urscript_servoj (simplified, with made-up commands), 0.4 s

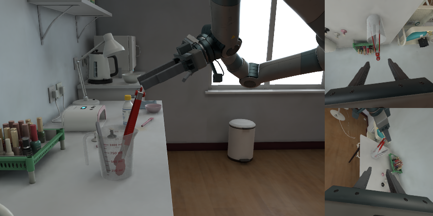R joints 68 13 -49 101 -104 72 -46, 623 152 944, 17 81 -56, 80 22 56, 55. L joints -38 138 29 140 -133 94 -43, 577 432 952, 66 62 -41, -69 73 0, 69. Torso joints 514. Camera 133 1058 1071, 51 -83 -25, -85 -52 0
right: servoj([1.1936, 0.2263, -0.8468, 1.7680, -1.8231, 1.2574, -0.8001])
right: rq_move(146)
left: servoj([-0.6692, 2.4064, 0.5045, 2.4431, -2.3262, 1.6321, -0.7585])
left: rq_move(117)
set_torso([0.514])

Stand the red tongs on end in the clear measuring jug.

right: servoj([1.1927, 0.2261, -0.8476, 1.7671, -1.8240, 1.2568, -0.8009])
left: servoj([-0.5418, 2.3767, 0.6326, 2.4537, -2.1547, 1.6740, -0.8977])
